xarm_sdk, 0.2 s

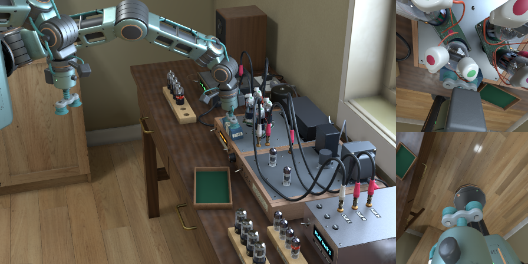R 458 17 373, 0 0 -100, 0 -100 0, 40. L 611 592 103, 10 10 -99, 71 -71 0, 0. Camera 1381 -949 1010, -44 76 -48, 87 50 -2
right.set_servo_cartesian([458.2, 16.9, 373.4, -180.0, 0.1, 0.0])
right.set_gripper_position(850)
left.set_servo_cartesian([610.6, 591.6, 102.9, 179.8, -8.0, 45.1])
left.set_gripper_position(0)

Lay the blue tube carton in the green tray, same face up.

right.set_servo_cartesian([458.3, 16.7, 373.7, -180.0, 0.0, 0.0])
left.set_servo_cartesian([612.6, 566.4, 122.0, 180.1, -7.0, 43.6])
